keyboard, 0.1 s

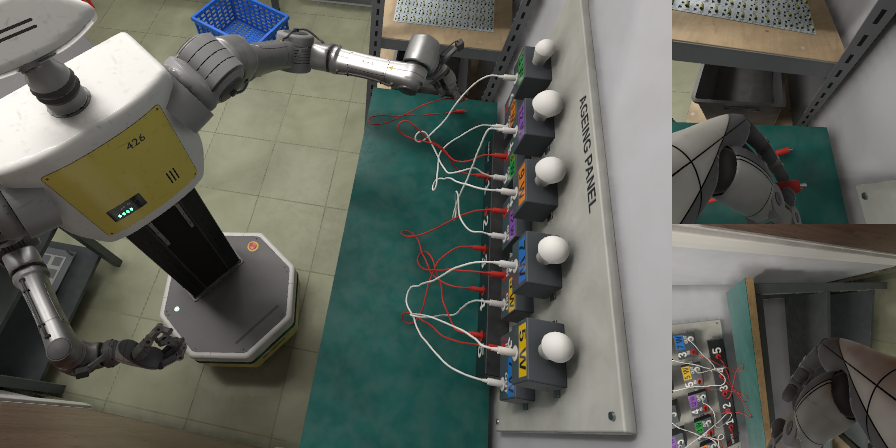R -406 1001 204, 77 -32 55, 58 70 -42, 10, tips 17 32 122, 18 70 123, 7 47 80, -11 43 71. L 341 930 866, 61 68 -41, -4 -49 -87, 0, tips 18 -38 122, 19 -61 123, 7 -48 68, -11 -47 60. Base. Camera 1868, -2 90 45, 100 2 0

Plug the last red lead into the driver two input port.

L> r14 s11 k4 e1
